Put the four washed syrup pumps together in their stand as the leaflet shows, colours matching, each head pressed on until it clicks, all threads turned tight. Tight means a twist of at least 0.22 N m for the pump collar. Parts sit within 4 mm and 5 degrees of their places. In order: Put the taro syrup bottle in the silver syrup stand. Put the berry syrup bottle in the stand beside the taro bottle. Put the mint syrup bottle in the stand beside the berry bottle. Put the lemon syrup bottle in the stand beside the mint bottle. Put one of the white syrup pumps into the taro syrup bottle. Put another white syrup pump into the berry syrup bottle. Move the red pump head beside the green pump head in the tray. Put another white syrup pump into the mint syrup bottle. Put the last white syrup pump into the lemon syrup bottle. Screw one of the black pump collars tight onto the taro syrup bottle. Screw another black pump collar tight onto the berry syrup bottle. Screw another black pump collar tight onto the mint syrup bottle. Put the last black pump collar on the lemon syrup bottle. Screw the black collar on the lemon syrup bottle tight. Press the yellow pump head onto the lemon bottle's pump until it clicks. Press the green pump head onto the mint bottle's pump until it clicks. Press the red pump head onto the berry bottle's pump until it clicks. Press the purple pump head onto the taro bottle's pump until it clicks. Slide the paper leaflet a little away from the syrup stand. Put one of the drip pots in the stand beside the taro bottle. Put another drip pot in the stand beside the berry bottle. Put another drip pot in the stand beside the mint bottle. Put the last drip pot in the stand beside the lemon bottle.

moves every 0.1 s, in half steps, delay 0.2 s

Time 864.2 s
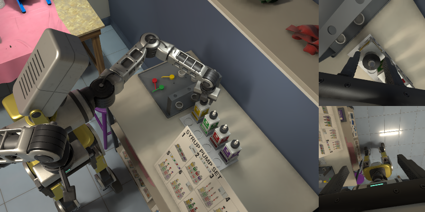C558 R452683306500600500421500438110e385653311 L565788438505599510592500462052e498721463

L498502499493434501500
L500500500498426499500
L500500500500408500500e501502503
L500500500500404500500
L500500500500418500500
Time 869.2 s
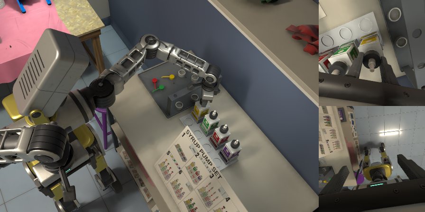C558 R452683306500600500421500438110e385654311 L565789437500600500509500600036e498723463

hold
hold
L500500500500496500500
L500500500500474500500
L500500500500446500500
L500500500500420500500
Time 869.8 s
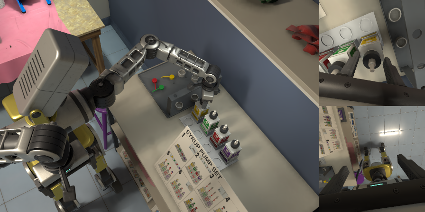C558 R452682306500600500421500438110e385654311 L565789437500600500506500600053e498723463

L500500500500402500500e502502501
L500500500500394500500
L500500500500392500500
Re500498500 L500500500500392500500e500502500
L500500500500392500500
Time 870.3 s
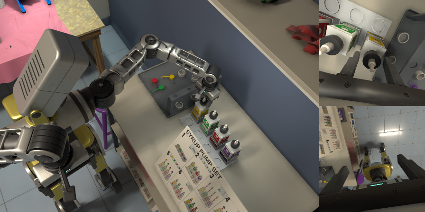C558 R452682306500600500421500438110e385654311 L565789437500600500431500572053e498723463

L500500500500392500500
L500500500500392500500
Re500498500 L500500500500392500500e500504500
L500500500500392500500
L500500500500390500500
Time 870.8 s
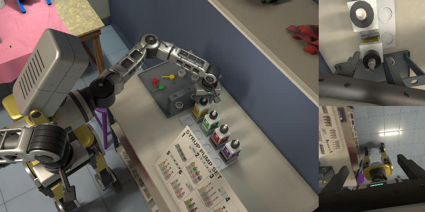C558 R452683306500600500421500438110e385654311 L565789437500600500402500482053e498722463

L500500500500392500500
L500500500500392500500e502502501
L500500500500392500500
L500500500500392500500
L500500500500392500500e502500501
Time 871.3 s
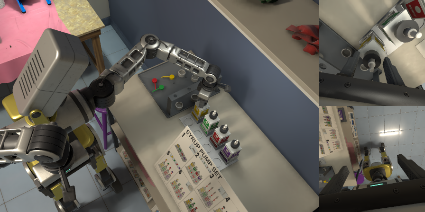C558 R452683306500600500421500438110e385653311 L565789437500600500463500407053e498723463

L500500500500392500500
L500500500500392500500
L500500500500392500500e501500503
L500500500500392500500
L500500500501392498500
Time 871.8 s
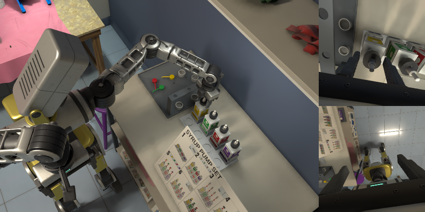C558 R452683306500600500421500438110e385654311 L565789437500600500557500418053e498722463

L500502500501392498500e501502503
L500500500500392500500
L500500500498394499500
L500500500498408499500
L500500500500430500500e501502503
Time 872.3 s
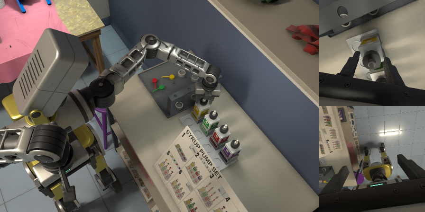C558 R452683306500600500421500438110e385653311 L565789437500600500600500504053e498723463

L500500500500460500500
hold
hold
hold
L500500500500500500460
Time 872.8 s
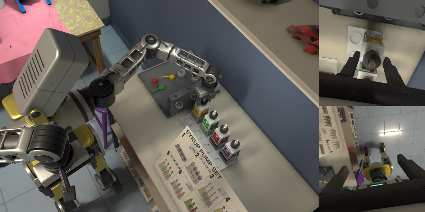C558 R452683306500600500421500438110e385653311 L565790437500600500589500545053e498722463

L500500500500500500460
L500500500500500500460
L500500500500500500490
L500500500500514500490
L500500500500540500490
L500500500500568500500
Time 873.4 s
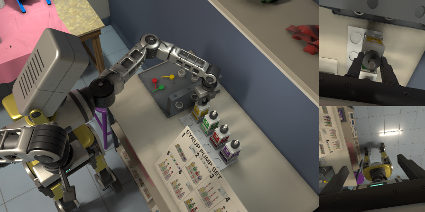C558 R452682306500600500421500438110e385653311 L565790437500600500590500544037e498722463

L500500500500592500500e502502501
L500500500500604500500
L500500500500608500500
L500500500500608500500e502502501
L500500500502608501500
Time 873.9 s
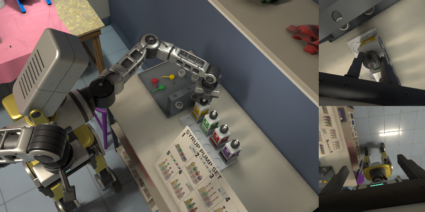C558 R452682306500600500421500438110e385653311 L565790437500600500596500472037e498722463

L500500500502608501500
L500500500500608500500e502502501
L500500500500608500500
L500500500500608500500
L500500500500608500500e502502501
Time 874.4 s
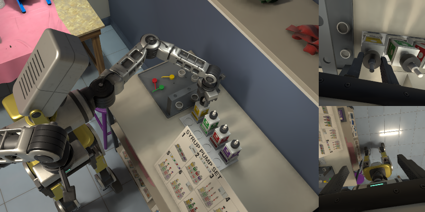C558 R452683306500600500421500438110e385653311 L565790437500600500529500404037e498723463

L500500500500610500500
L500500500500610500500
L500500500500608500500
Re500498500 L500500500500608500500e500506500
L500500500500608500500
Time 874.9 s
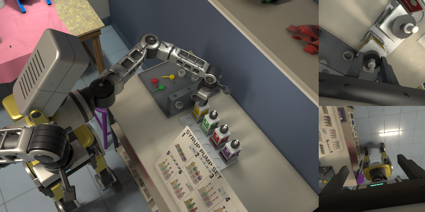C558 R452682306500600500421500438110e385654311 L565790437500600500435500424037e498723463

L500500500500608500500
L500500500501608498500
L500500500500608500500
L500500500500608500500e502504501
L500500500500610500500
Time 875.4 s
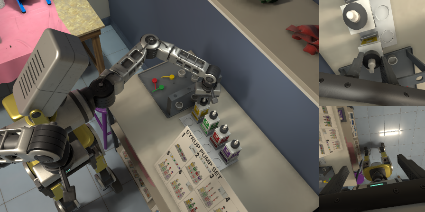C558 R452683306500600500421500438110e385653311 L565790437500600500401500513037e498723463

L500500500500610500500
L500500500500608500500
L500500500500608500500e499504502
Re497496496 L500500500500598500500
L500500500500582500500e499502502
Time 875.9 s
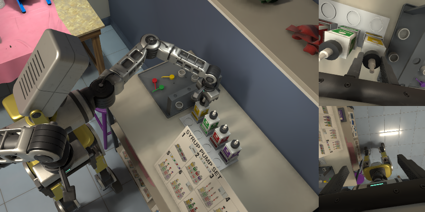C558 R452682306500600500421500438110e385654311 L565790437500600500458500591037e498723463

L500500500500556500500
L500500500500526500500
hold
hold
L500500500500500500516
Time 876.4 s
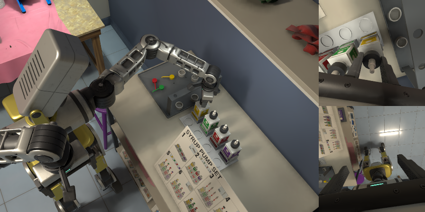C558 R452682306500600500421500438110e385654311 L565790437500600500509500600037e498723463

hold
hold
hold
L500500500500496500500
L500500500500474500500
L500500500500446500500
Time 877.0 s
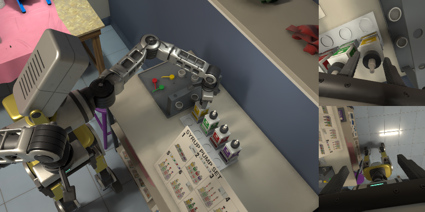C558 R452683306500600500421500438110e385654311 L565790437500600500509500600053e498723463

L500500500500420500500
L500500500500402500500e499504502
Re498494499 L500500500500396500500
L500500500500394500500e499500502
L500500500500392500500
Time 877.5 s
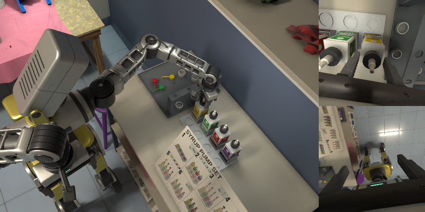C558 R452683306500600500421500438110e385654311 L565790437500600500456500590053e498723463

L500500500500392500500
L500498500500394500500e499502502
L500500500500394500500
L500500500500394500500
L500500500500392500500e499500502
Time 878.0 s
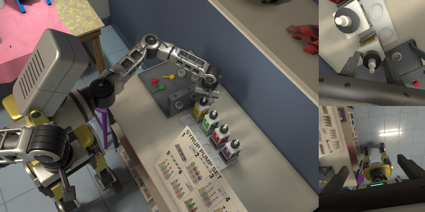C558 R452682306500600500421500438110e385654311 L565790437500600500401500513053e498723463

L500500500500392500500
L500500500500394500500
Re500498500 L500500500500394500500e500502500
L500500500500396500500
L500500500500410500500
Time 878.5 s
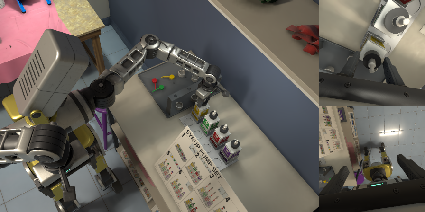C558 R452682306500600500421500438110e385654311 L565790437500600500435500424053e498723463

L500500500500430500500
L500500500500460500500
hold
hold
hold
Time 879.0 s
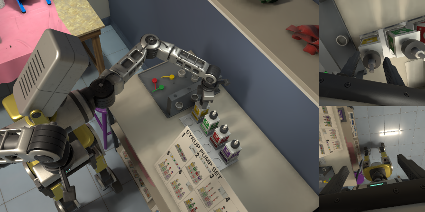C558 R452683306500600500421500438110e385654311 L565790437500600500500500400053e498722463

L500500500500500500460
L500500500500500500460
L500500500500500500460
L500500500500502500490
L500500500500514500490
